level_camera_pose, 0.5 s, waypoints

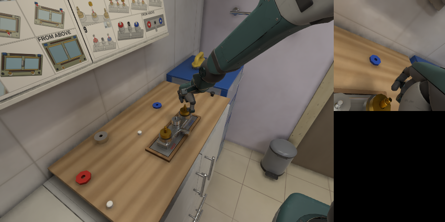R 67 416 568, -4 100 0, -36 -1 93, 30, tips 16 16 107, 16 78 108, 6 44 74. Base. Camera 553, -1 61 80, 100 2 0
R517604392496600500464499593030t500500500i500500500m500500500 B500500500

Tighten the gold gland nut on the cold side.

R517608392496600499465499594030t500501501
